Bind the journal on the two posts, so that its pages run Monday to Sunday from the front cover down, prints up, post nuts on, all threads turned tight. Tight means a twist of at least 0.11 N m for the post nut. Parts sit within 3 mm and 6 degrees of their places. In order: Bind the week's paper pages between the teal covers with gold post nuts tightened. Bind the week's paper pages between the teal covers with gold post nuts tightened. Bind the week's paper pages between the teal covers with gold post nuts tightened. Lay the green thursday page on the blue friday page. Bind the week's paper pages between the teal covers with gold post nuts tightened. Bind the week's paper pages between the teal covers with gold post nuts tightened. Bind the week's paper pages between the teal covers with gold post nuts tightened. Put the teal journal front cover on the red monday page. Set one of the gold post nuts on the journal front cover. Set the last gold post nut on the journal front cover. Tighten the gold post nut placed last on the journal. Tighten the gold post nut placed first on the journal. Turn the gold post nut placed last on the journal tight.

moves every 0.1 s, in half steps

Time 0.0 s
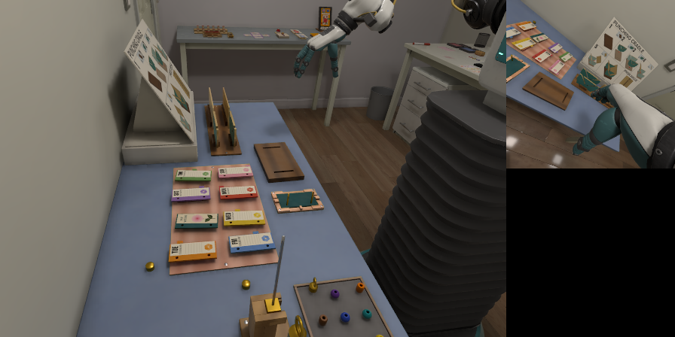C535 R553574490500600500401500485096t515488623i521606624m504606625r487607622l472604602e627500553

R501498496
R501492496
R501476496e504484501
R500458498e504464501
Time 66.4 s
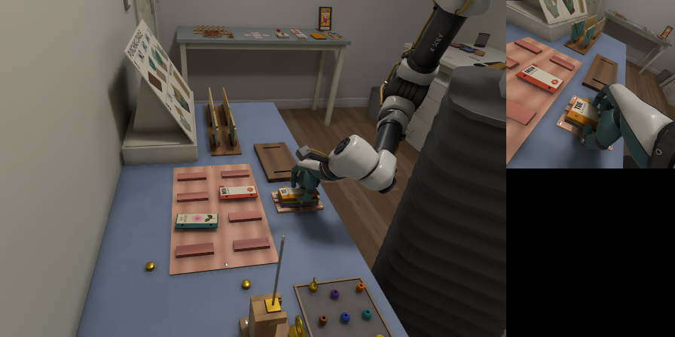C535 R536629410472596495481500598024t516520607i516574608m506544572r490540565l479539559e603568448

hold
Rm500500501
Rt500498501i500502501
Rt499494504i499505504m500500501r500500501
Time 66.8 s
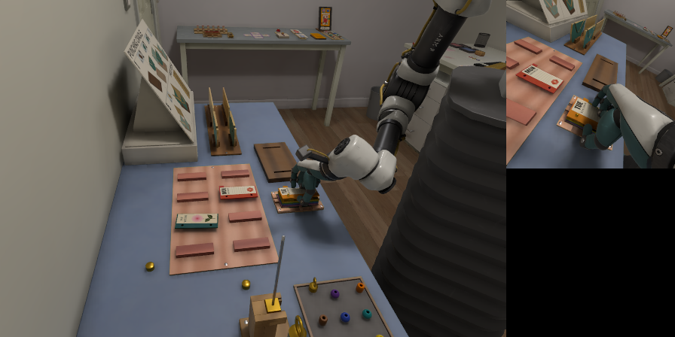C535 R536629410472596495481500598024t516519607i516574608m506543573r490540565l479539559e603568448

R500494498t499493504i499508505m500500501l500500501
R500480498t499494504i499506504m500500501
R494466499
R469466500
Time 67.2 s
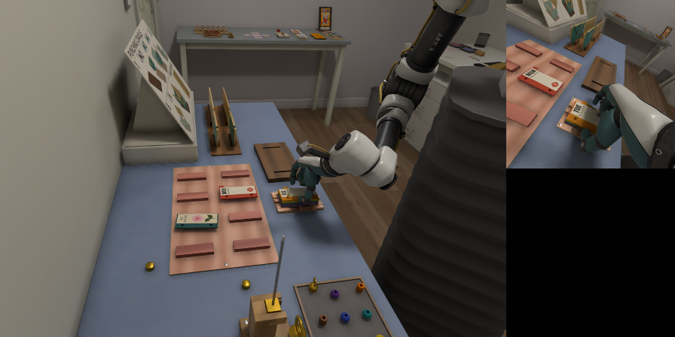C535 R535626410472596495481500598036t515512612i515582613m506543574r490540566l479539559e602568449

R442472503
R418484504
R403496505500502498500
R397502506
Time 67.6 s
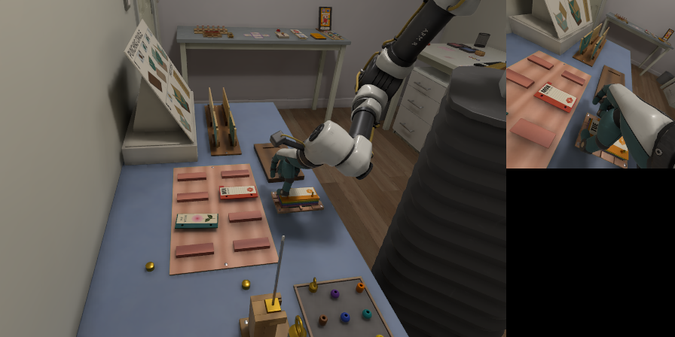C535 R519623412473596495481500598036t515512612i515582613m506543574r490540566l479539560e583564452

R403502505500502498500
R416504504
R428508504
R453514503
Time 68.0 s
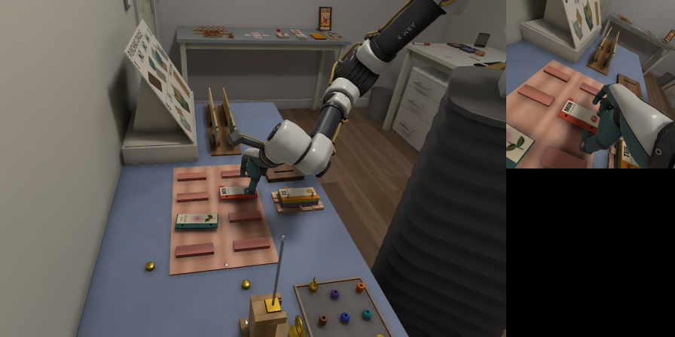C535 R500625413474596495482500598036t515512612i515582613m506543574r490540566l479539560e568560449

R473518501
R490512500
hold
hold
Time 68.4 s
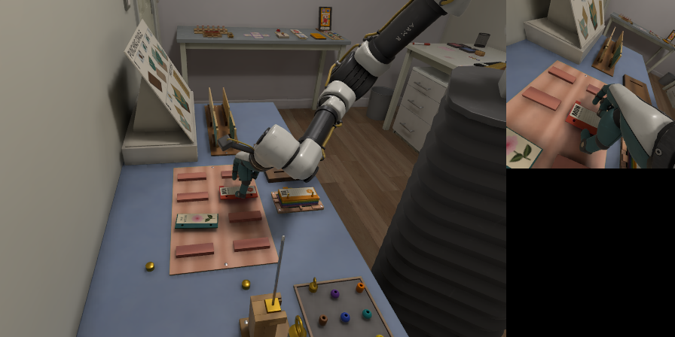C535 R496628414474596495482500598036t515512612i515582613m506543574r490540566l479539560e567561447

R500510498
R501524496
R503526496
R503518496
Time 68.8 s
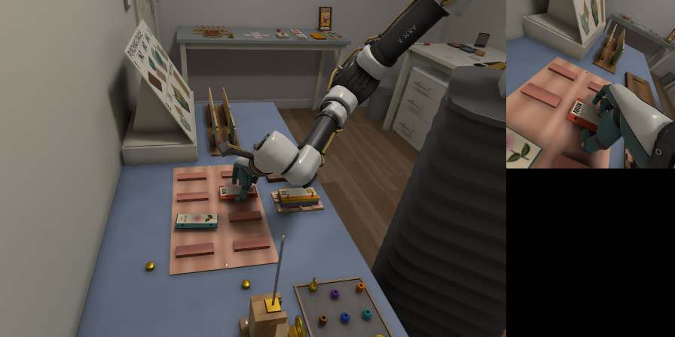C535 R496632413474596495482500598036t515512612i515582613m506543574r490540566l479539560e569563444

R502510498
hold
hold
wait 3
R500496500
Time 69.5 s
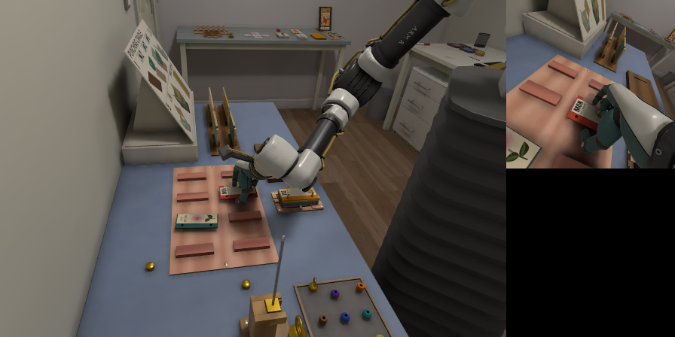C535 R496634413474596495482500598036t515512612i515582613m506543574r490540566l479539560e570564443

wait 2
R500496498
hold
Rt501505495i501495494
Rt501505494
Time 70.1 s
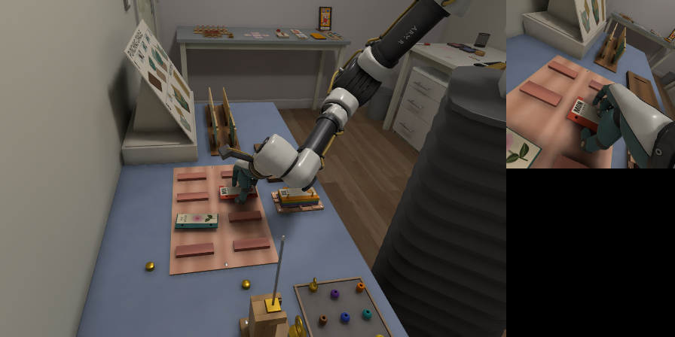C535 R496633414473596495482500598031t516515610i516579610m506543574r490540566l479539560e570564444

Rt501504495i501496496
Rt500504498i500497499
Rt500502500m500500499r500500499l500500499
Ri500498500m500500501r500500501l501500500
Rt500501500m500500499r500500499l500500499
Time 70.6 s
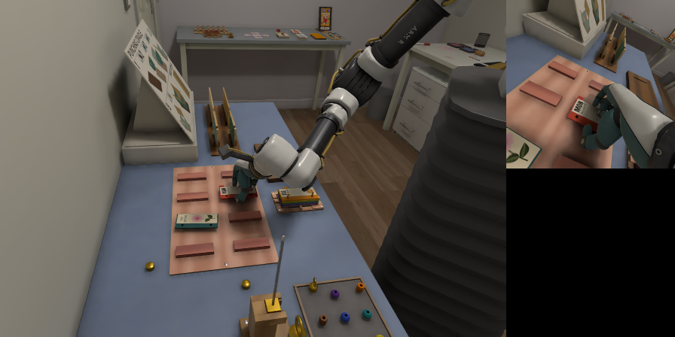C535 R496633414473596495482500598025t516519607i516575607m506543574r490540566l479539559e569564444

Ri500499500m500500498
Ri500499500m500500499r499500500l500500501
Ri500498500m500500499r500500499l500500499
Rm500500499
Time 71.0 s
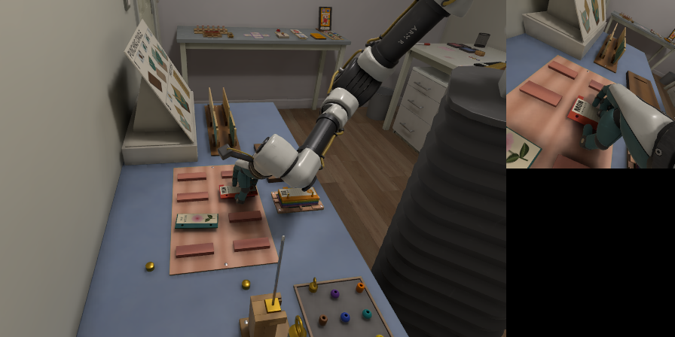C535 R496633414473596495482500598024t516520607i516574608m506543573r490540565l479539559e569564444

Rt501501500m500500498r500501498
hold
Ri500501500r500500499
hold
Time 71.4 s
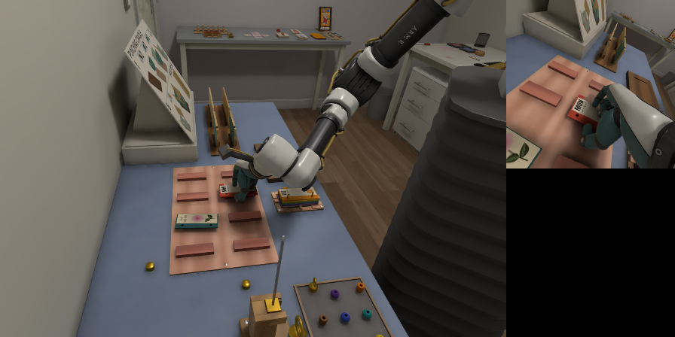C535 R496633414473596495482500598023t517520607i517573608m506544571r490541563l478539558e570564444

R500494498m500500501
R502480498r500500501
R507464497
R523450496m500500501
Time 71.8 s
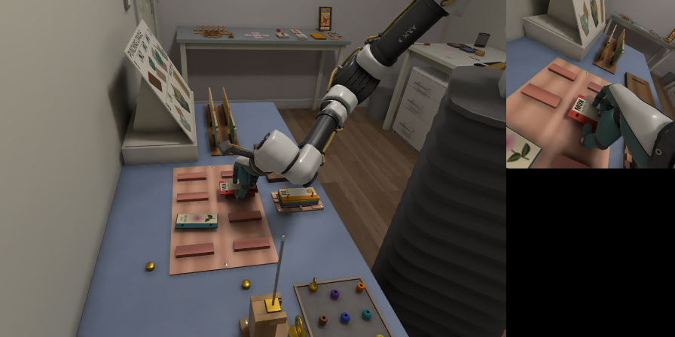C535 R497630413473596495482500598023t517521607i517574608m506543572r490540564l478539558e569562446

R542446496l501500501
R571460494
R596478490
R606492488500498500500
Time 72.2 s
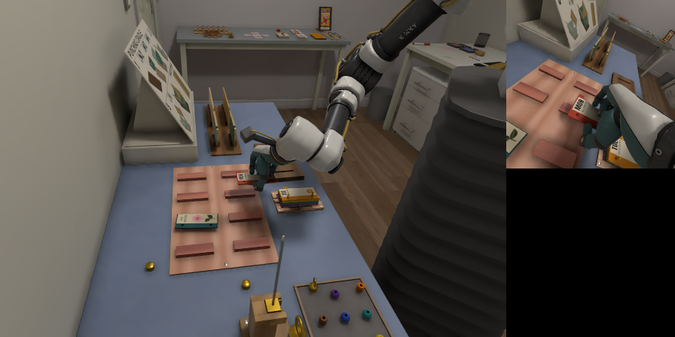C535 R510622412473596495482500598023t517521607i517574608m506543572r490541564l479539558e575561453

R606498488
R596502488
R580504489
R559504491
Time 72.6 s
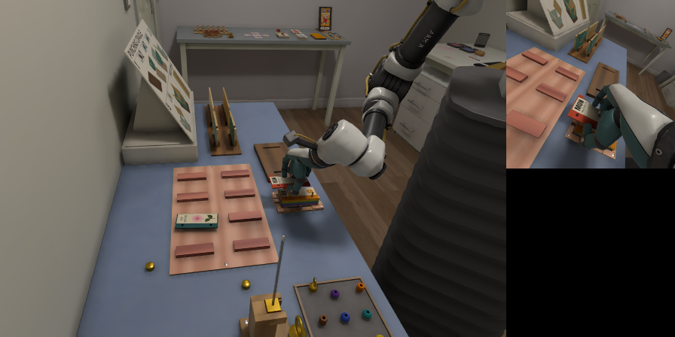C535 R531622411473596495481500598023t517521607i517574608m506543572r490541564l479539558e595566451

R540504494
R519502496
R507500497
hold
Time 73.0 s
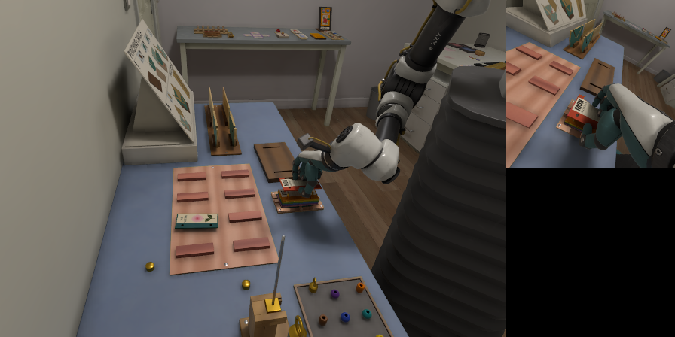C535 R536623410473596495481500598023t517521607i517574608m506543572r490541564l479539558e602567450

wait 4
R501500496
hold
hold
hold
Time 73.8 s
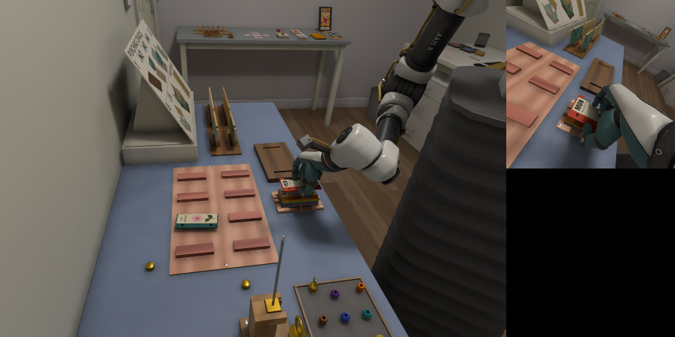C535 R536623410473596495481500598023t517521607i517574608m506543572r490541564l479539558e602568449

R500504498502498500500
R500512500
R500514500
R500510498
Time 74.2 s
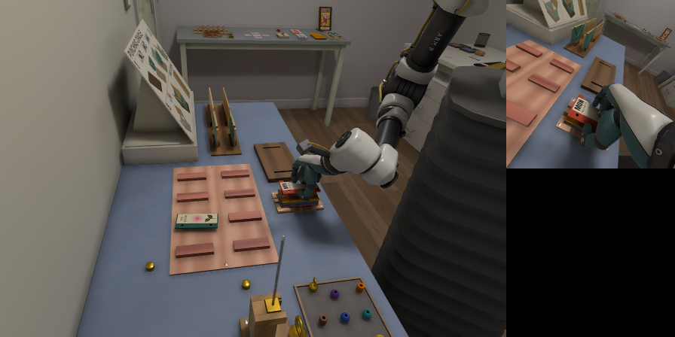C535 R536626410473596495480500598023t517521607i517574608m506543572r490541564l479539558e603568449

R500506498
R500506498
R500508498
R500508498
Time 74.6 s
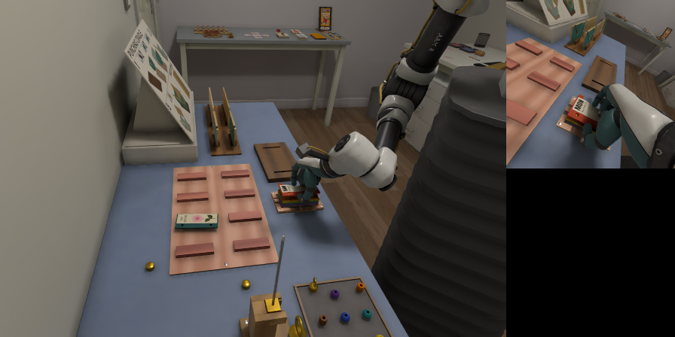C535 R536628410473596495480500598023t517521607i517574608m506543572r490541564l479539558e603568448

hold
hold
hold
Rt500499500i500501500m500500501r500500501
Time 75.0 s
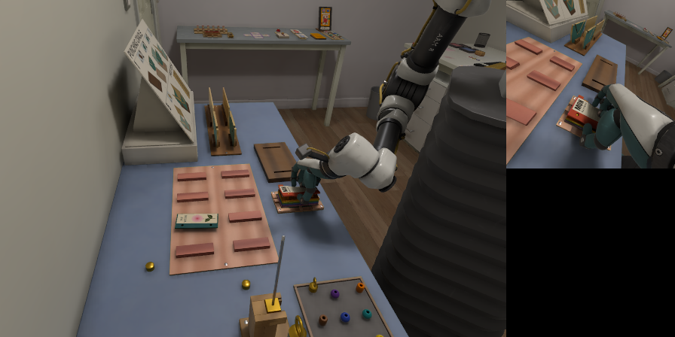C535 R536628410473596495480500598023t517521607i517574608m506543572r490541564l479539558e603568448

Rt499496503i499504503
Rt499493505i499507505m500500501r500500501l500500501
R500494498t499492504i499507505m500500501r500500501
R499480496t499494503
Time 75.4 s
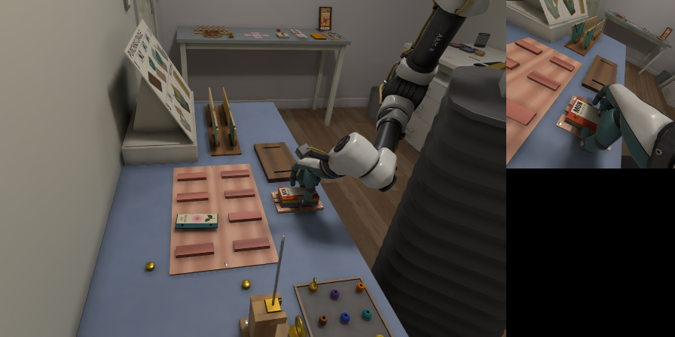C535 R536628410473596495480500598033t516514611i515580613m506543574r490541565l479539559e603568448

R489466494
R465468483
R436478471
R416490463500502500500
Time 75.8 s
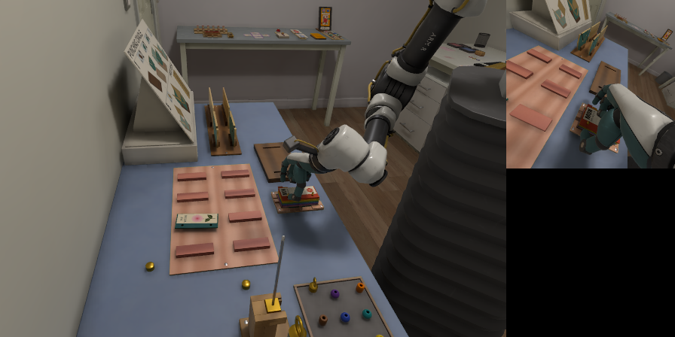C535 R526623406473596495480500598037t515511613i515582614m506543574r490541566l479539559e594569447

R404498459500504500500
R400500458500508500500
R400500458500508500500
R401500456500508500500
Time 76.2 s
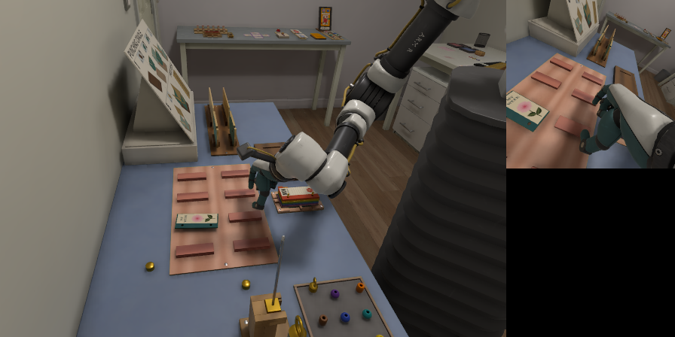C535 R504623398474596496485500599037t515511612i515582614m506543574r490541566l479539559e576570435

R401500456500508500500
R402500458500508500500
R406500461500508500500
R417504465
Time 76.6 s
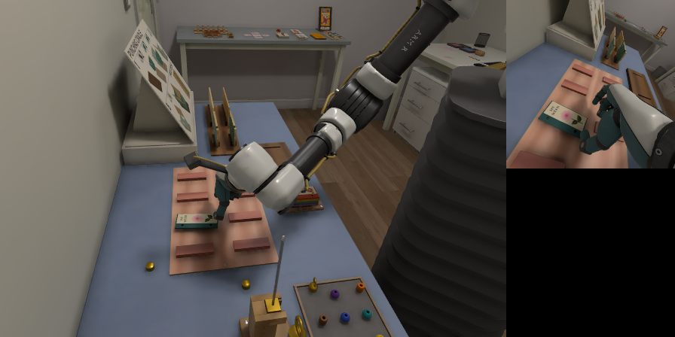C535 R484624389474597498492500600037t515511612i515582614m506543574r490541566l479539559e562568417

R430508470
R453516479
R474518487500500502500
R491512494
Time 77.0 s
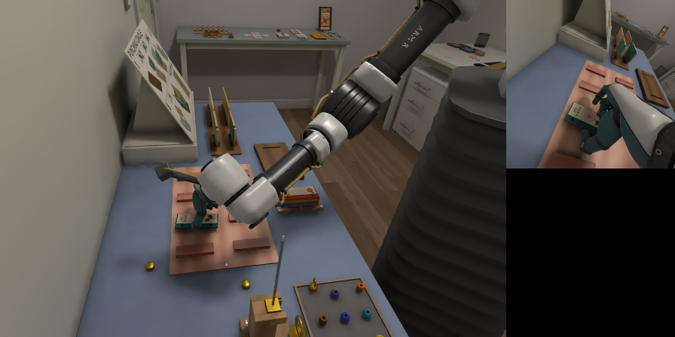C535 R474628385474597498492500600037t515511612i515582614m506543574r490541566l479539559e556564403

hold
hold
hold
hold
hold
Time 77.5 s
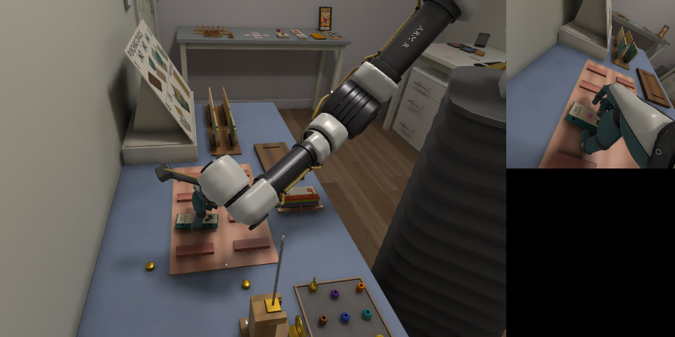C535 R474628385474596498492500600037t515511612i515582614m506543574r490541566l479539559e556564402

R504496503
hold
hold
hold
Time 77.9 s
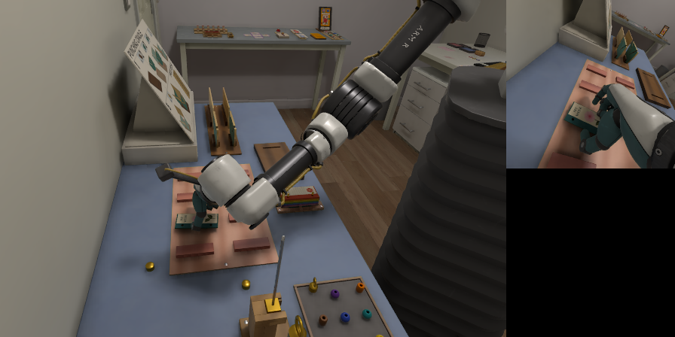C535 R474628385474596498492500600037t515511612i515582614m506543574r490541566l479539559e556564403

R502510500
R502522502
R502522500
R502516500
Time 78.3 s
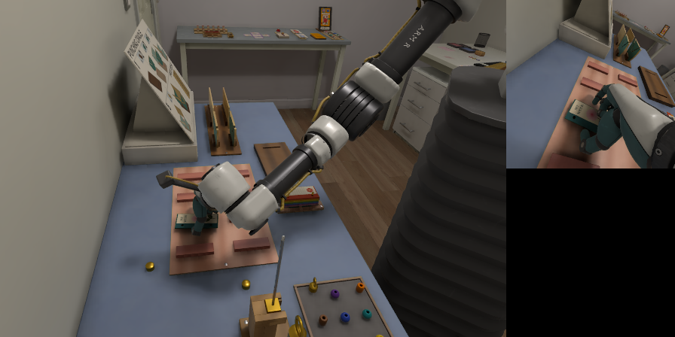C535 R474633386474596498492500600037t515511612i515582614m506543574r490541566l479539559e556564401

R502508500
hold
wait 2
Rt501506494i501495494
hold
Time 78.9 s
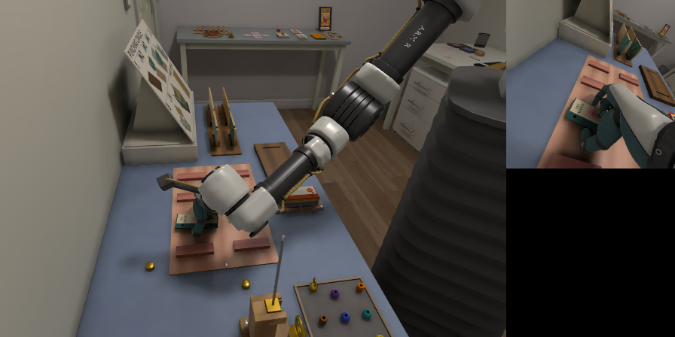C535 R474634386474596498492500600031t516515609i516578610m506543574r490541566l479539559e556564400

Ri501496496
Rt500504498i500497499
Rt500502500
Rt500502500m500500498r500500499l500500499
Rt500501500m500501500r500499500l501500500
Ri500498500m500500499r500500499l500500499
Rm500500499r500500498l500501498
Rm500500498
Rt500502499m500500498r500500498
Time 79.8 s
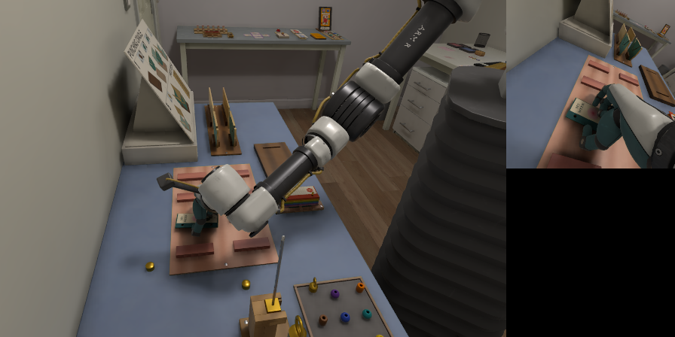C535 R474634386474596498492500600026t516518607i516575608m506544572r490540564l478540557e556564400

hold
hold
hold
R509482504
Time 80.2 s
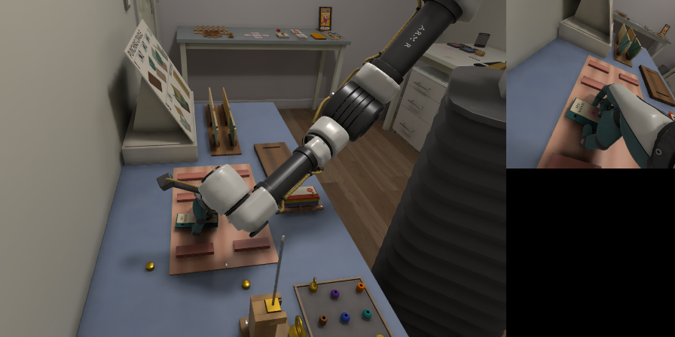C535 R474634386474596498492500600026t516519606i516575608m506544571r490540563l478540557e556564400

R519464508
R534448513
R551442518
R574452527500498500500
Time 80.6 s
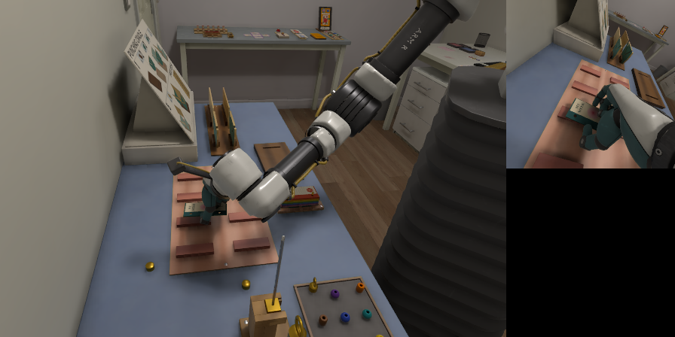C535 R481625388473596498492500600025t516519606i516576608m506544571r490540563l478540557e560567412

R593466537500494500500
R602482541500492498500
R606492541500492498500
R606500539500492500500
